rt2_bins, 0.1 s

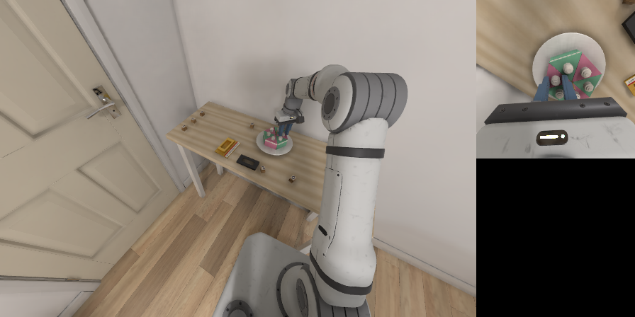R 619 250 878, 1 1 -100, -68 73 0, 25. Base. Camera -8 184 1408, 56 28 -78, 45 -89 0

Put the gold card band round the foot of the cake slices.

0 125 117 133 128 128 121 197 128 128 128
